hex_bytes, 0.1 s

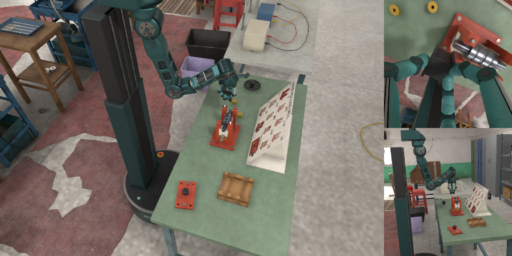R 161 1010 1110, 2 100 1, -39 2 -92, 23, tips 0 -39 153, 8 5 150, -8 5 149. Base. Camera 1233, -2 75 66, 100 2 0

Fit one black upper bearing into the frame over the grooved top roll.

85087A7FD8048107D6F2C800800800800800800800800800800800800
